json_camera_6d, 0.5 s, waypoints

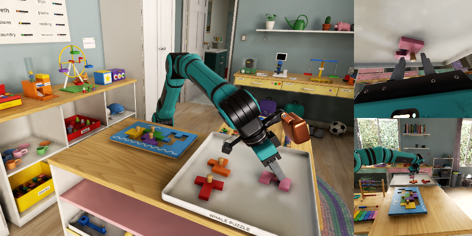R 282 148 631, 57 76 31, -2 -37 93, 40. Base. Camera 400, 2 -93 -37
{"arm": {"position": [0.282, 0.148, 0.631], "rotation": [-0.821, 0.538, 0.191, -0.024, -0.367, 0.930], "gripper": 0.040}, "base": [0.000, 0.000, 0.000]}

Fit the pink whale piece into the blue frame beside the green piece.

{"arm": {"position": [0.284, 0.151, 0.633], "rotation": [-0.821, 0.538, 0.192, -0.023, -0.367, 0.930], "gripper": 0.000}, "base": [0.000, 0.000, 0.000]}
